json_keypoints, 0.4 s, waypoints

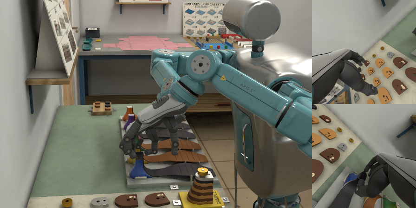R 512 137 75, 0 0 -100, 100 -4 0, 16, tips 17 25 106, 18 69 108, 7 43 74. L 499 379 207, 0 0 -100, -100 -1 0, 80, tips 15 1 125, 24 -94 125, 7 -94 125. Base. Camera 597 1209 602, -12 -94 -32, -99 12 2
{"right": {"points": [511.7, 137.0, 195.0, 494.3, 137.8, 75.0, 529.9, 136.4, 75.1], "thumb": [17.1, 25.4, 106.1], "index": [17.5, 68.5, 107.6], "middle": [6.6, 43.4, 73.9]}, "left": {"points": [499.3, 378.8, 327.0, 449.5, 378.5, 207.0, 549.1, 379.2, 207.0], "thumb": [15.0, 0.7, 124.7], "index": [24.1, -93.8, 125.5], "middle": [6.8, -94.0, 125.5]}, "base": [0.0, 0.0, 0.000]}

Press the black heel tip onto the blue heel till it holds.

{"right": {"points": [511.7, 137.3, 195.0, 498.2, 137.8, 74.9, 526.3, 136.7, 75.1], "thumb": [17.1, 30.4, 106.1], "index": [17.5, 63.5, 107.6], "middle": [6.6, 43.6, 73.3]}, "left": {"points": [499.3, 379.2, 326.9, 449.3, 378.9, 206.9, 549.3, 379.6, 206.9], "thumb": [14.9, 0.7, 124.6], "index": [24.0, -93.5, 125.5], "middle": [6.8, -94.2, 125.5]}}
